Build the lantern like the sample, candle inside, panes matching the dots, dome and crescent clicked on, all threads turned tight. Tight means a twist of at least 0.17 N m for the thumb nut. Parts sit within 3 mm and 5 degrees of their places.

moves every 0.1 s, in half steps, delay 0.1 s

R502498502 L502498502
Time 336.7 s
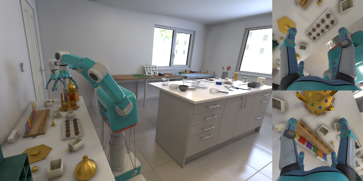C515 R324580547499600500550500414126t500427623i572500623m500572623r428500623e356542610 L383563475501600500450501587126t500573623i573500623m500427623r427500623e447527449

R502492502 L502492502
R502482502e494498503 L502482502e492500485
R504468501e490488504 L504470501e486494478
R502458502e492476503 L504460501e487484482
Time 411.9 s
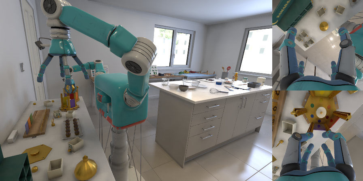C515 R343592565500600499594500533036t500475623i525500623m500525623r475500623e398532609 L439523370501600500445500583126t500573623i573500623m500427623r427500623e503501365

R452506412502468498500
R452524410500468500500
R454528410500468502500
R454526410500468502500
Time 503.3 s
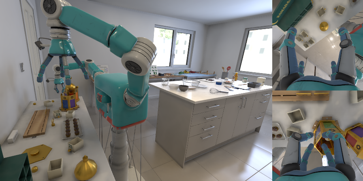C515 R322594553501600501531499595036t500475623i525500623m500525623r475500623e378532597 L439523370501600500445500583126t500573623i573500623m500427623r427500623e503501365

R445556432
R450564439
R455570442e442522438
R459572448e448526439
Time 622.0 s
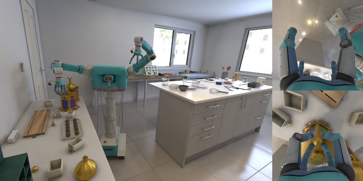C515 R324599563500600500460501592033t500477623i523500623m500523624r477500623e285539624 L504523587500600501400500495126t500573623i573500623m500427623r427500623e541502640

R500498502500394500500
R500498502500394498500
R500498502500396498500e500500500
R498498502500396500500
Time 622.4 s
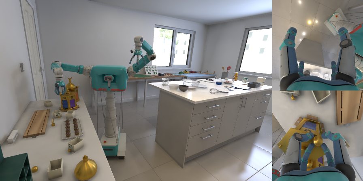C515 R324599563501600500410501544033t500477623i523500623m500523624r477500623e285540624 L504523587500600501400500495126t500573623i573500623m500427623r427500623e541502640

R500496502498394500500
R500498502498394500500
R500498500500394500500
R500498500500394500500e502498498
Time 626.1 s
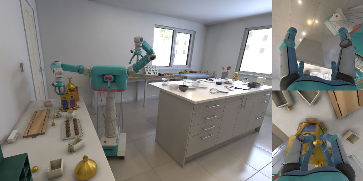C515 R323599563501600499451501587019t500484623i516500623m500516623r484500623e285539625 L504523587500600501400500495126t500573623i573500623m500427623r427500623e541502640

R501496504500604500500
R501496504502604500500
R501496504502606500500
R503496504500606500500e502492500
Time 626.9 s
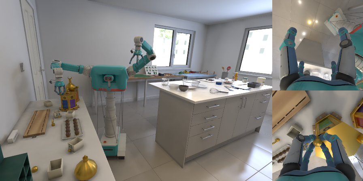C515 R323599563501600499588500547018t500484623i516500623m500516623r484500623e285538625 L504523587500600501400500495126t500573623i573500623m500427623r427500623e541502640

R502496502500606500500
R502496502500606500500e502494500
R502496502500606500500
R500496502500604500500
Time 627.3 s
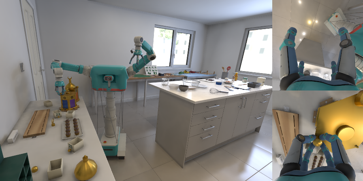C515 R323599563500600499595500468018t500484623i516500623m500516623r484500623e285537625 L504523587500600501400500495126t500573623i573500623m500427623r427500623e541502640

R500496502500584500500
R500496502500544500500
hold
hold
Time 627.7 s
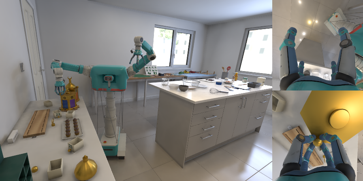C515 R323599563500600499576499435018t500484623i516500623m500516623r484500623e285537625 L504523587500600501400500495126t500573623i573500623m500427623r427500623e541502640

Rt500512493i483500490m500482490r518500490
R500496502500496500500t500505498i493500497m500493497r507500497
R500496502500488500500t500499500i501500500m500501500r499500500
R500496502500482500500t500498500i502500500m500502500r498500500
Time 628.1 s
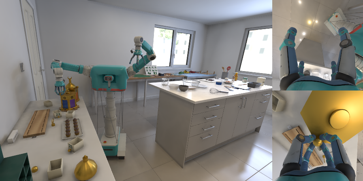C515 R323599563500600499579499438021t500484623i516500623m500518623r482500623e285537625 L504523587500600501400500495126t500573623i573500623m500427623r427500623e541502640

R500498502500468500500t500497500i503500500m500503500r497500500
R500498502500448500500t500496500i504500500m500503500r497500500
R500498502500424500500t500495500i505500500m500504500r496500500e502494500
R500498500500406500500
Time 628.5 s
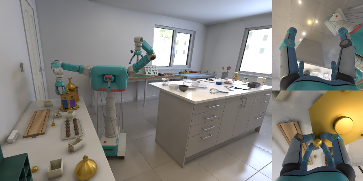C515 R323599563500600499596500473029t500479623i520500623m500521623r479500623e285537625 L504523587500600501400500495126t500573623i573500623m500427623r427500623e541502640

R500496500500396500500
R500496502500394500500
R500498502500394500500
R500498502500396500500
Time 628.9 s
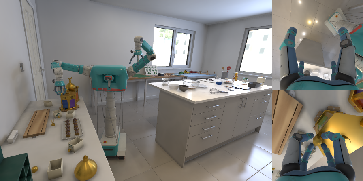C515 R324599563500600499587500549033t500477623i523500623m500523623r477500623e285538624 L504523587500600501400500495126t500573623i573500623m500427623r427500623e541502640

R500496502500396500500
R500496502500394500500
R498498502500394500500
R500498500500394498500e500500500
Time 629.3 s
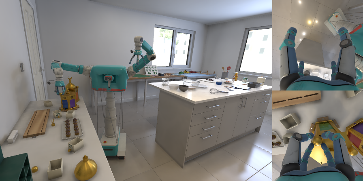C515 R323599563500600500526500597033t500477623i523500623m500523623r477500623e285539624 L504523587500600501400500495126t500573623i573500623m500427623r427500623e541502640

R500498500500394498500
R500496502498396500500
R500496502498396500500
R500498502500394500500
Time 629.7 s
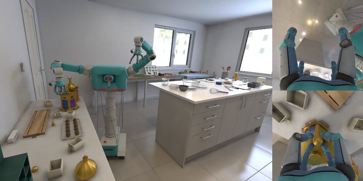C515 R324599563501600499449501586033t500477623i523500623m500523623r477500623e285540625 L504523587500600501400500495126t500573623i573500623m500427623r427500623e541502640

R500498502500394500500e500500500
R498498502500396500500
R500496502500394500500
R500496500500394500500
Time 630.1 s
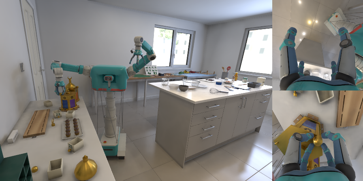C515 R324599563500600499403500523033t500477623i523500623m500523623r477500623e284540625 L504523587500600501400500495126t500573623i573500623m500427623r427500623e541502640

R500498500500394500500
R500498502500396500500e500500500
R500496502500396500500
R500496502500394498500
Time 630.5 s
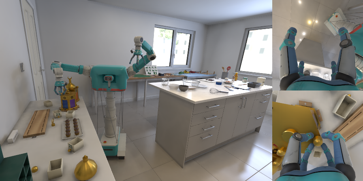C515 R324599563500600500415500447033t500477623i523500623m500523623r477500623e284541624 L504523587500600501400500495126t500573623i573500623m500427623r427500623e541502640

R498498502500394498500
R498498500500396500500
R500496500498394500500e502500498
R500496502498394500500
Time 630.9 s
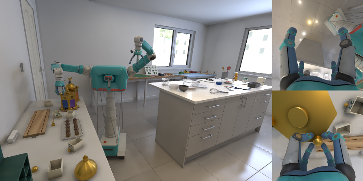C515 R323599563501600500470500405033t500477623i523500623m500523623r477500623e284542624 L504523587500600501400500495126t500573623i573500623m500427623r427500623e541502640

R500496502500396500500
R500498502500402500500
R500498500500438500500
hold
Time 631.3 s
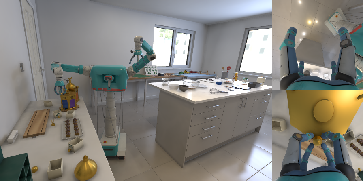C515 R323599563501600499544499410033t500477623i523500623m500523623r477500623e284542624 L504523587500600501400500495126t500573623i573500623m500427623r427500623e541502640

hold
R500496502500500500500
hold
R500498502t500504500i496500500m500495500r505500500
R500498502500502500500t500505500m500494500r506500500
R498498502500506500500i496500500
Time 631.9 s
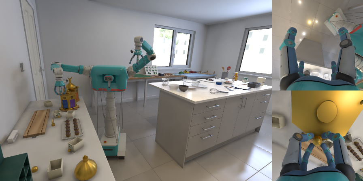C515 R324599563501600500545499410027t500480623i521500623m500520624r480500624e284542624 L504523587500600501400500495126t500573623i573500623m500427623r427500623e541502640

R498496502500510500500t500505500i495500500m500494499r506500499
R500496502500518500500t500505500i495500500m500498499r506500499
R500498502500534500500t500505500i495500500r501500499
R500498502500552500500t500503498i496500498m500494497r506500497e502492500
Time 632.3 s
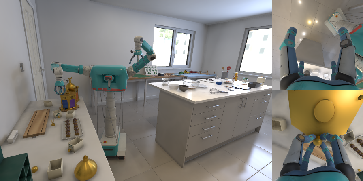C515 R323599563501600500530500405021t500484624i517500624m500518624r482500624e284542624 L504523587500600501400500495126t500573623i573500623m500427623r427500623e541502640

R500498502500574500500t500508495i488500494m500485493r515500493
R500498500500594500500t500511494i484500491m500481491r519500491
R500498502500604500500r518500491
R500496502500606500500
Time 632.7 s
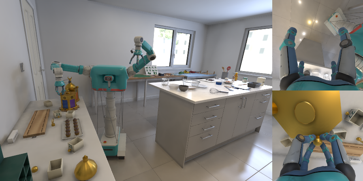C515 R323599563501600500465500406019t500484623i516500623m500517623r484500623e284541625 L504523587500600501400500495126t500573623i573500623m500427623r427500623e541502640

R500496502500606500500
R500496502500604500500r516500492
R500496502500604500500e502490500
R498496502500606500500
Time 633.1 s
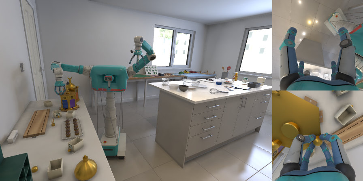C515 R324599563501600500409500459019t500484623i516500623m500517623r484500623e284540624 L504523587500600501400500495126t500573623i573500623m500427623r427500623e541502640

R498496502500606500500
R500496502500606500500
R500496502500606500500t500512493i483500490m500481490r519500490
R500496502500604500500t500510495i485500492m500483492r516500492
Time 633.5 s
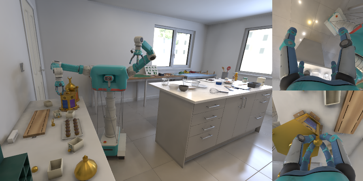C515 R323599563501600499407501538019t500484623i516500623m500517623r484500623e284540625 L504523587500600501400500495126t500573623i573500623m500427623r427500623e541502640

R501496504500604500500
R501496504500606500500e502492500
R501496504500606500500t500511494i484500491m500482491r517500491
R501496504500606500500t500513493i482500490m500480489r520500489
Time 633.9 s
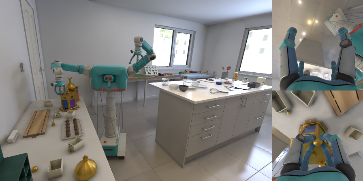C515 R323599563501600499462501592019t500484623i516500623m500516623r484500623e285539625 L504523587500600501400500495126t500573623i573500623m500427623r427500623e541502640

R501498504502606500500t500514492i480500488m500478488r522500488
R501498504502606500500t500515492i479500488m500477487r523500487
R501496504500606500500
R501496504500604500500r522500487e504488499
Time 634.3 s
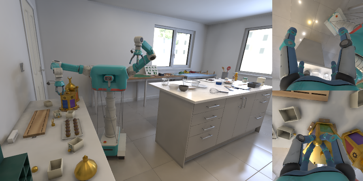C515 R323599563501600499540500592018t500484623i516500622m500516623r484500623e285539625 L504523587500600501400500495126t500573623i573500623m500427623r427500623e541502640

R501496504500604500500
R501496504500606500500
R500498502500606500500
R500496502502606500500
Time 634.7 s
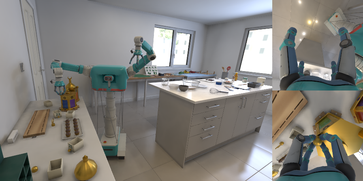C515 R323599563501600499594500535018t500484623i516500622m500516623r484500623e285537625 L504523587500600501400500495126t500573623i573500623m500427623r427500623e541502640

R500496502502604500500t500513493i482500490m500481489r519500489
R500498502500604500500t500510495i485500493m500484492r516500492
R500496502500606500500
R500496502500598500500
